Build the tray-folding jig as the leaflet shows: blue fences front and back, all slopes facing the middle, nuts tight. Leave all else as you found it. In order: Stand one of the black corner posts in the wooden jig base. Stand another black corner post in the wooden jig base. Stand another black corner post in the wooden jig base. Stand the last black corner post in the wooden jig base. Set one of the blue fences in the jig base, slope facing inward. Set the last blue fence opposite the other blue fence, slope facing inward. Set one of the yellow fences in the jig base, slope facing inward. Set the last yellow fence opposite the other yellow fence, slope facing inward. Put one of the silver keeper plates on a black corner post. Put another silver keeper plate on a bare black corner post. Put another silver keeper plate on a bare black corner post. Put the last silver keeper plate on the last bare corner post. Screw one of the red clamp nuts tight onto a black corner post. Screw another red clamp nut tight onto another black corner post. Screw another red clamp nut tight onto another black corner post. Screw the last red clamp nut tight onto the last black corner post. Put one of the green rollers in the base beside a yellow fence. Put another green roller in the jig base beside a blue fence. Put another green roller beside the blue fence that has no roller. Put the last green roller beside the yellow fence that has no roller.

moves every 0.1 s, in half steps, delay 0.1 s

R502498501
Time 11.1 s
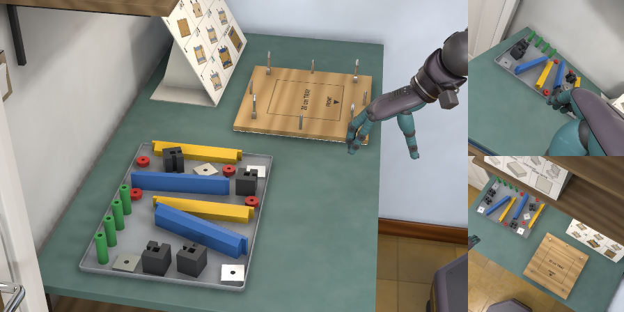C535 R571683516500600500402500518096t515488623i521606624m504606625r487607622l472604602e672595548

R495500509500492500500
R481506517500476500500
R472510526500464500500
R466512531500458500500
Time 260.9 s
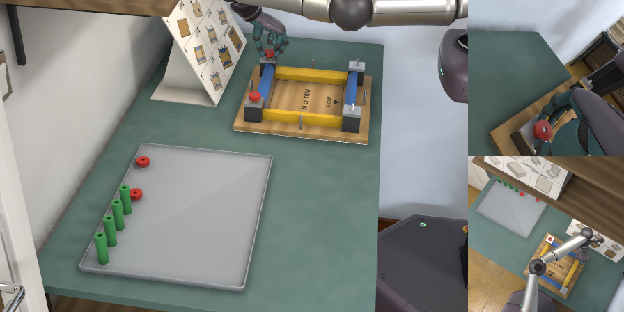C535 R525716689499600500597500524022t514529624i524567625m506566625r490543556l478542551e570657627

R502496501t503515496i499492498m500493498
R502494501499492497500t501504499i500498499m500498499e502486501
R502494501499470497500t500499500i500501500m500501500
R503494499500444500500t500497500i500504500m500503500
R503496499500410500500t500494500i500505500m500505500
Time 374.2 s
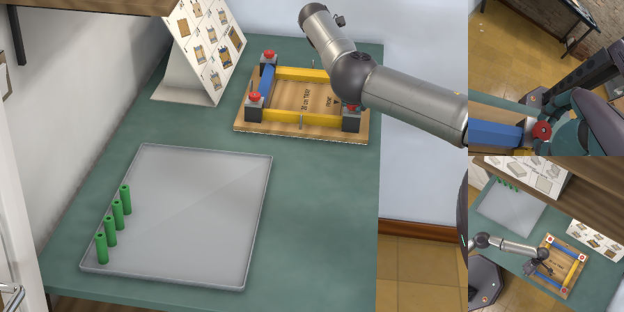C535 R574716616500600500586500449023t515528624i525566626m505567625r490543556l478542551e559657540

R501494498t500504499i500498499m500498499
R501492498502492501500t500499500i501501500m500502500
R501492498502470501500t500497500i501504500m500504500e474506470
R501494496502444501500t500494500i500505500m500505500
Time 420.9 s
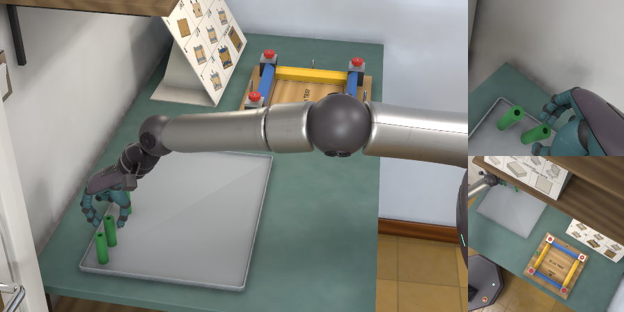C535 R437722511500600500402500519033t515523624i524571625m506570625r490540566l478539559e542642474

R502498501
Rt500511500i500490500m500488500
hold
Rt500510500i500490500m500493500
Rt500503499i499499500m500499499r500500499
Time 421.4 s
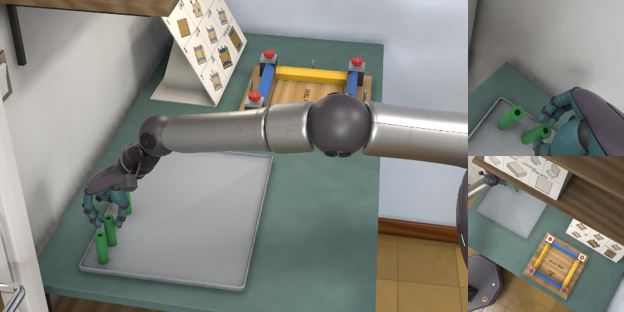C535 R437722510500600500402500519018t515530624i524564625m506562626r490540566l478539559e542642474

Rt501511496i499498498m500496497r500500497l500500498
Rt502516494i499495497m499492496l501500497
R502484501t501511496i499495498m499494497r500500497
R502456501t500511497i499493498m499493497r500500497l501501497
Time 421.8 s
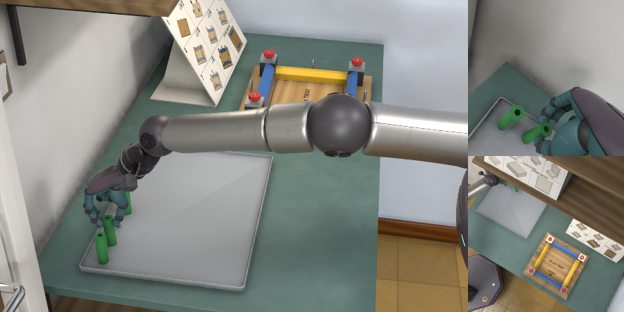C535 R437722510500600500402500519014t516533623i524563624m506562625r490540564l478539558e542642474

R505420504r500500497
R510390508r500500497l500501498
R526380522t501512496r500500497l500500498
R548386540t501513496l500500498e528420497
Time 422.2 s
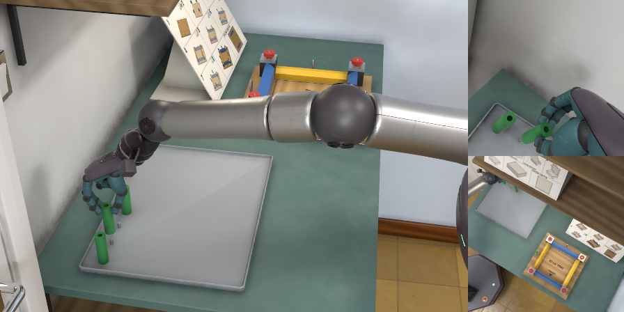C535 R437712511500600500402500519014t515532623i523562624m505561624r490540561l479540555e543636474

R570412560r500501497l500501498
R590448578500502500500t500514496i499493498l500501498
R601476588m500493498
R608494592i499492498r499501499l500501499
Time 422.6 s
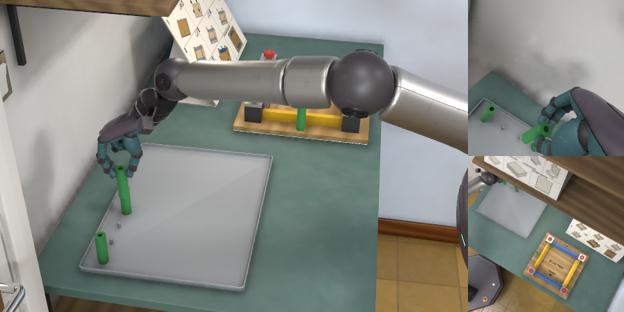C535 R447696519500600500402500519014t515533623i523562624m505561624r490541557l478541552e549622474

R609498595500502500500t501515495m500492497e535438540
R609500595t501516495i499491498r499501499e534446543
R609498595m500491496r500502499
R609498595501502498500
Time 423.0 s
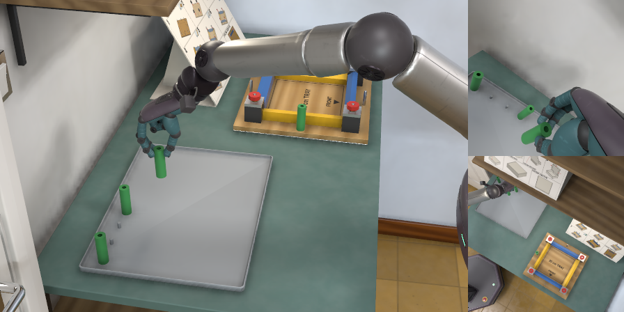C535 R465695535499600500402499521013t515533624i524562625m506561625r490542556l478542551e555610480

R609498595t501517494i498490497
R609498595498504499500t501518494
R610498593e530472553
R610498593
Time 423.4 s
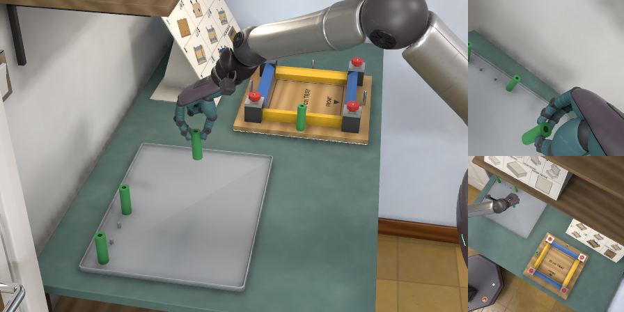C535 R483695551500600500402500522013t515533624i523562625m506560625r490543556l478542551e562602490

R608500592500502500500
R607498594
R607500594501502498500
R609498595501502498500
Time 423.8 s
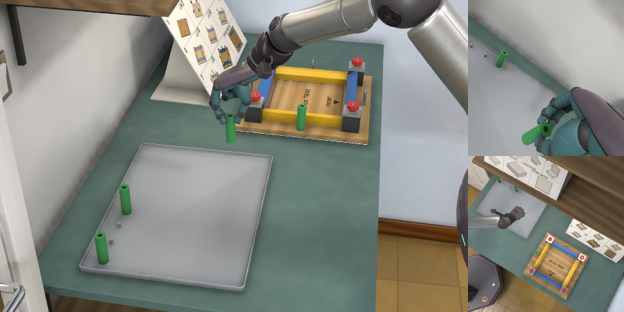C535 R498695565500600500403500523013t515533624i523562625m506560625r490543556l478542551e567598499

R610498593e523500557
R610498593500504500500e520504558
R608500592e520508560
R608500592e522510565
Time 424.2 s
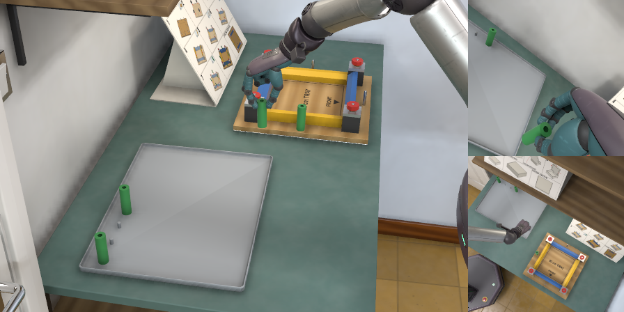C535 R519695583500600500403500524013t515533624i523562625m506560625r490543556l478542551e571598509

R608500592500502500500e523514567
R610498593500502500500e526518571
R608498592e528522571
R610498593500502500500e529526574
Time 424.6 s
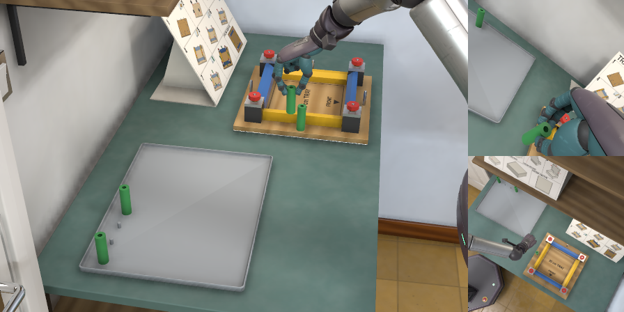C535 R536695599500600500403500526013t515533624i523562625m506560625r490543556l478542551e575600520

R608498592500504500500
R608498592
R608498592
R608498592502502501500
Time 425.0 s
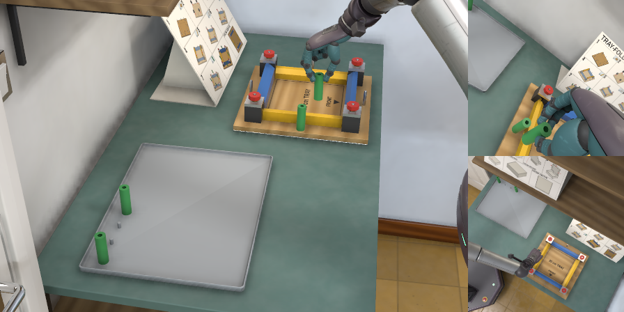C535 R554695615500600500404500527013t515533624i523562625m506560625r490543556l478542551e581604533

R608498592502502501500e548546576
R608498590e552552575
R607506588500502500500
R603520587500502500500
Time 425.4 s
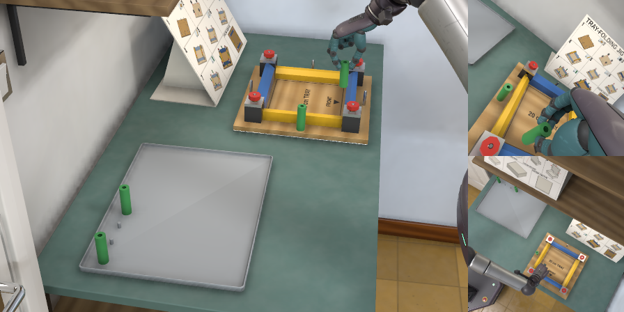C535 R572695632500600500404500528013t515533624i523562625m506560625r490543556l478542551e589611546

R586538570
R558554546502502501500
R530552523502502501500
R512534508
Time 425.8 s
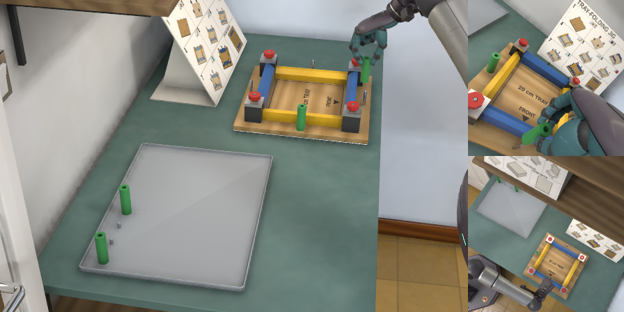C535 R587701644500600500404500529013t515533624i523562625m506560625r490543556l478542551e599622558

hold
Rt500518493i499489496m500492497
hold
hold
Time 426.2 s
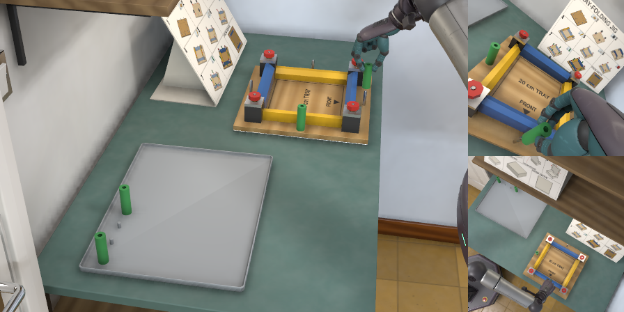C535 R588705646500600500404500530013t515533624i523562625m506560625r490543556l478542551e600625559

hold
R501498496
R500498494
R500498494
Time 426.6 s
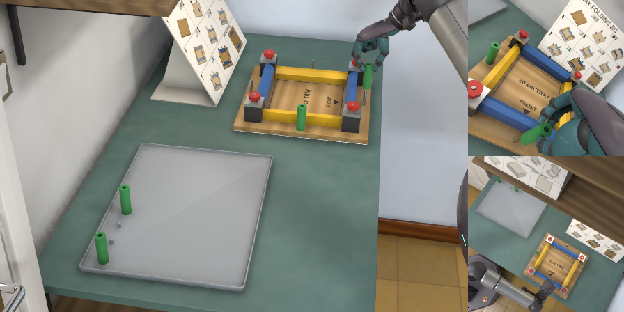C535 R589705646500600500405500530013t513533623i524561625m506561625r490543556l478542551e600625559

Rt503518494i498491497m500491496
hold
hold
R504498495501500504500
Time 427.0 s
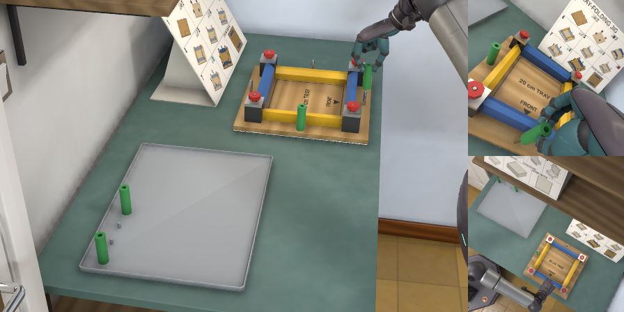C535 R588705645500600500405500530013t514533623i524561625m507561625r490543556l478542551e599624559

R505500493503500510500
R506504494
R503508497
R501512498
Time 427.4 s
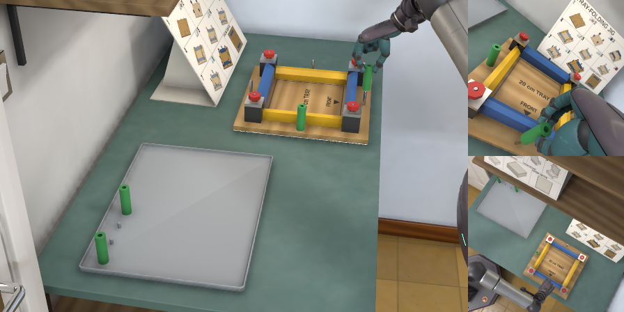C535 R589706645496600501405496530013t514533623i524561625m507561625r490543556l478542551e601624559

R501520498
R501530498e495520509
R503538499
R501542498
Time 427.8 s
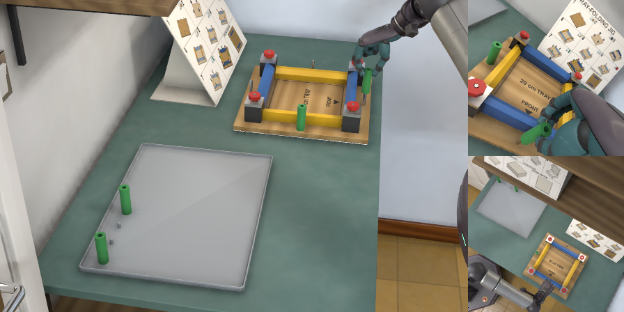C535 R589709645496600501405495530013t514533623i524561625m507561625r490543556l478542551e601625560

R501538498t504518494i498490496m499491496
R501536496
R503528497
R503518497
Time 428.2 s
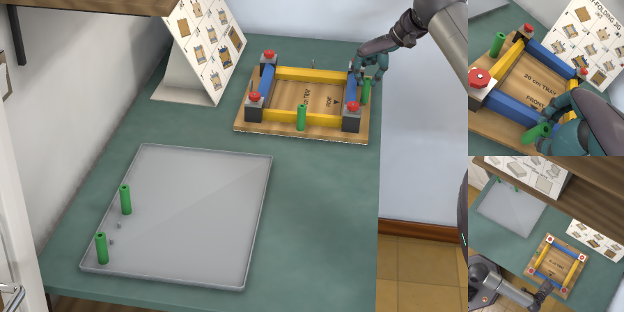C535 R589716645496600501405496530013t515533624i524561625m506560625r490543556l478542551e600629562

R501508498
hold
hold
hold
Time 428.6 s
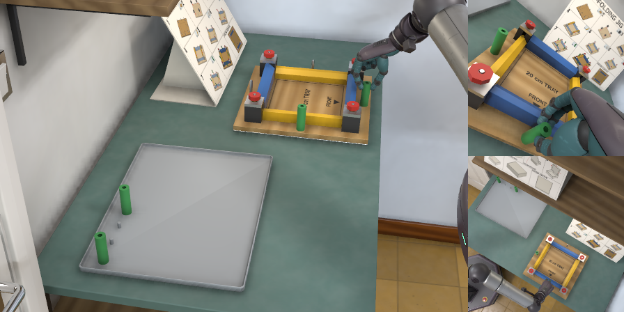C535 R589718645496600502405495530013t516533624i523561625m506560625r490543556l478542551e601630562

Rt500510498i499495499m500496499
Rt500499500i500499500m500499500
Rt500498500i500502500m500502500
Rt500496500i500504500m500504500
Rt500493500i500509500m500510500r500499502l500499501
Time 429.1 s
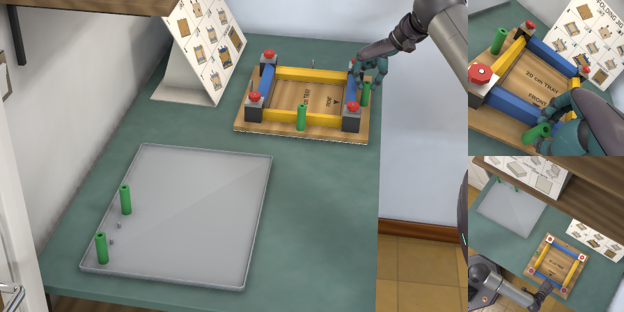C535 R589718645496600502405495530016t515530624i524562625m506561625r490543556l478542551e601630562

Rt500493500i500509500m500510500r500498505l500500503
Ri500504500m500506500r500499504l500499503
Rr500498506l501498506
R501496498r500499505
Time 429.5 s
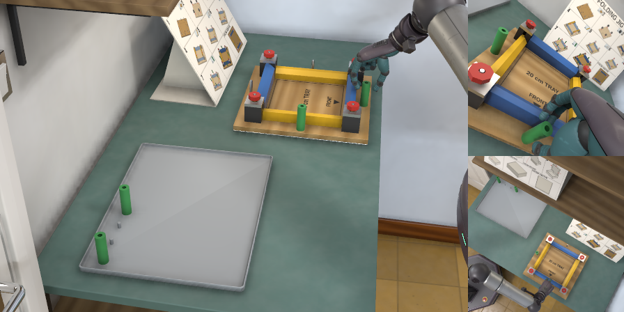C535 R589719645496600501405496530032t515524624i524571625m506571625r490542560l478541553e600630562

Rl500500503
R501482498r500500502l500500502
R501458496i500501500r500500502
R487440483
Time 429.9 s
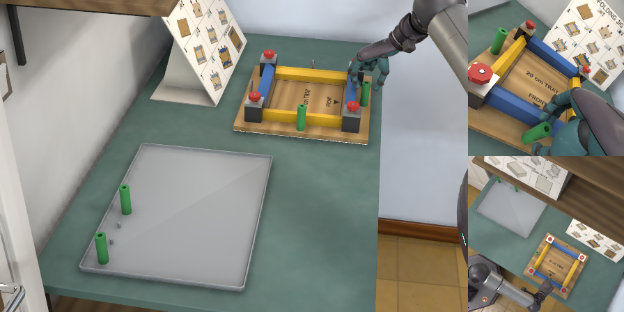C535 R589718645496600501405496530033t515523624i524570625m506571625r490541564l478540558e600630562

R458438456e463442460
R431452431500498500500e444434442
R411472414e436436433
R404488405e438442430
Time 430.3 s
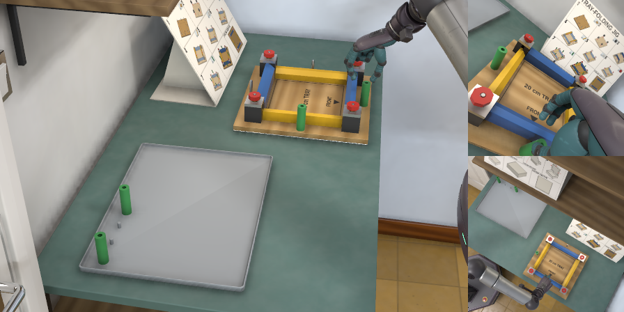C535 R583709639496600502405495530033t515523624i524571625m506571625r490541566l478539559e596621556

R401496402498498499500
R401498402
R401498402501496498500
R401498402
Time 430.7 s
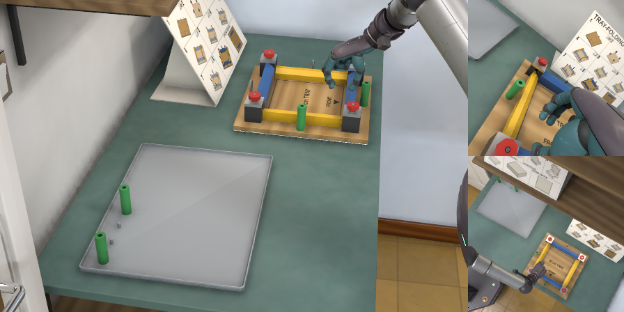C535 R566707624496600501404496529033t515523624i524571625m506571625r490541566l478539559e586611544

R401498400e457464428
R401498400498498499500e459468429
R401498400498498499500e463472430
R401498402e469476432
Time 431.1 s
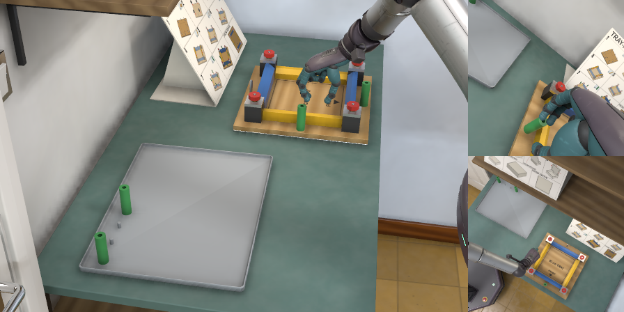C535 R549707607497600502404496527033t515523624i524571625m506571625r490541566l478539559e579605532

R401498402500498500500e471478431
R401498402500496500500
R401498402
R401498402
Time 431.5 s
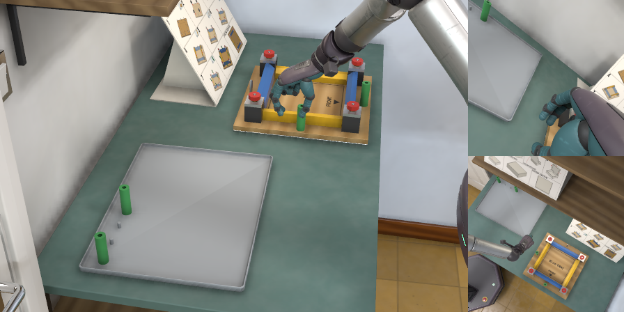C535 R532707591497600501403497526033t515523624i524571625m506571625r490541566l478539559e574601520

R403498403501498498500
R403498403e474498436
R400498404500498500500e471502437
R400498404498498499500
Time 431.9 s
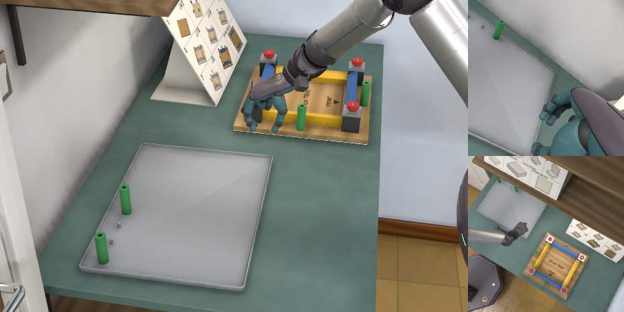C535 R515707574498600501403498525033t515523624i524571625m506571625r490541566l478539559e570599509

R400498404498498499500
R403498403
R401498402500496500500
R402498405e467524436
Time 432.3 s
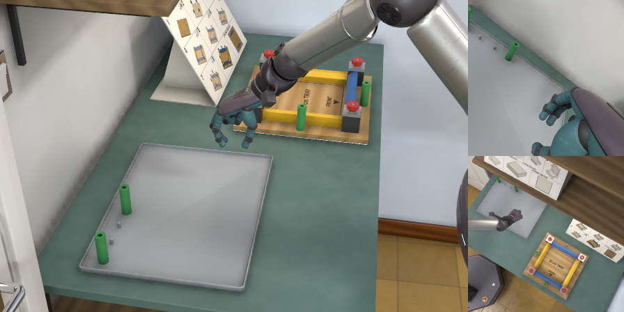C535 R498707558498600500403498524033t515523624i524571625m506571625r490541566l478539559e565600499

R400498404
R402500405500498500500
R401498402
R402498405500498500500
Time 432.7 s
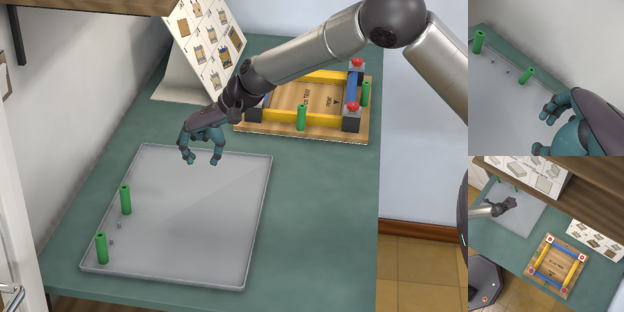C535 R481707542499600500402499522033t515523624i524571625m506571625r490541566l478539559e560604488

R400498404500498500500e463556430
R402498405500498500500e463562430
R402500405500498500500e463570434
R402498405500498500500e465574443
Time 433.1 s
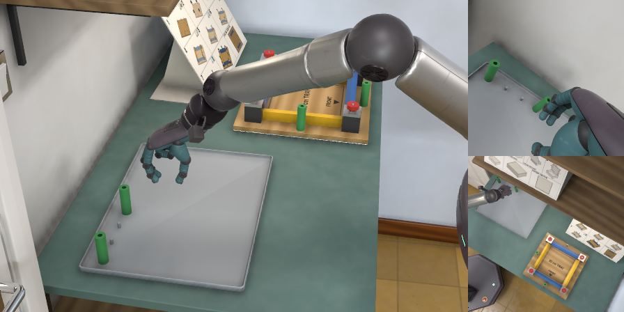C535 R464707525499600500402499521033t515523624i524571625m506571625r490541566l478539559e554613477

R402498405500498500500e466580452
R402502405500498500500e466586463
R403508407500498500500e465594477
R418522419e467592491
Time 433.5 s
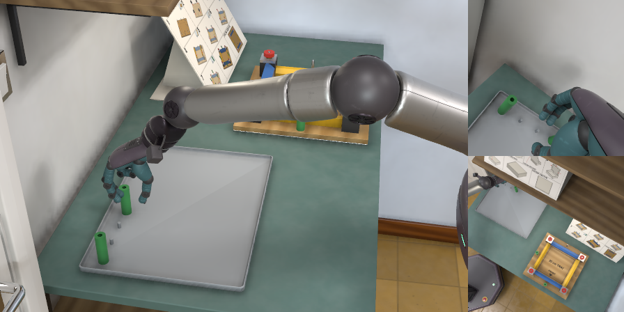C535 R447707509500600500402500520033t515523624i524571625m506571625r490541566l478539559e548625468

R442540442e475580500
R469542468e482558504
R488528487e490534503
hold
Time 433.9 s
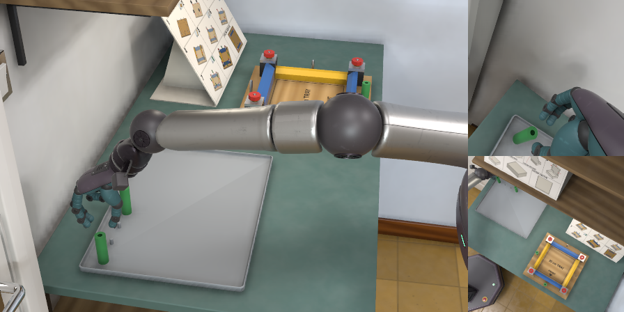C535 R435713498501600501402500519033t515523624i524571625m506571625r490541566l478539559e544639467

hold
hold
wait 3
R504498506
hold
